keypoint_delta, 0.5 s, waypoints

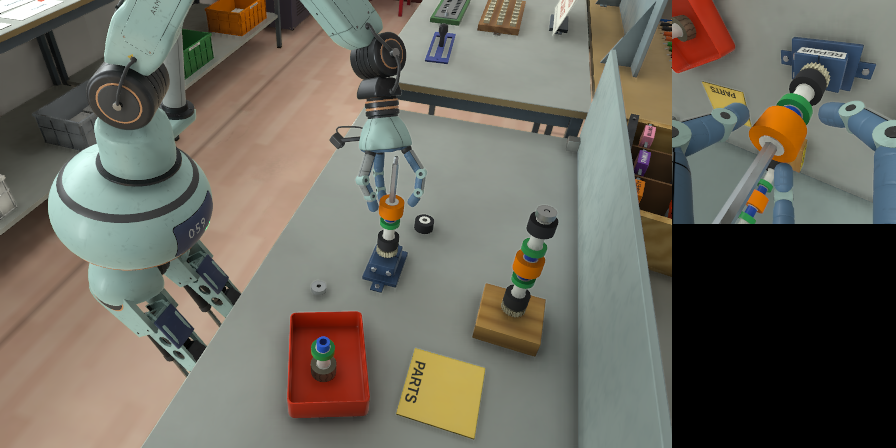R 103 583 752, 11 87 -48, 75 24 61, 65, tips 0 -40 147, 35 20 146, -36 20 146. Base. Camera 745, 1 65 76, 100 -1 0

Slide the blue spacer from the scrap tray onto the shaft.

R462483541520521539474504517t500515500i488493500m512493500 B500500500
